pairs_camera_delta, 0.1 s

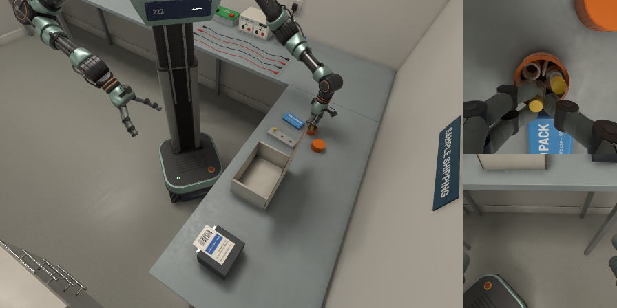R -324 -131 922, 62 68 39, -43 71 -56, 126, tips 0 -75 146, 12 74 147, -12 74 147. L 387 -148 1178, -7 58 81, -74 51 -44, 3, tips 0 11 146, 12 -10 148, -12 -9 147. Base. Camera 882, 7 -59 -81

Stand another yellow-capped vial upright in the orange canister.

L: position x=+0 y=+0 z=+0 grip=+6 thumb thumb_x=+0 thumb_y=+4 thumb_z=+0 index index_x=+0 index_y=-4 index_z=+0 middle middle_x=+0 middle_y=-4 middle_z=+0
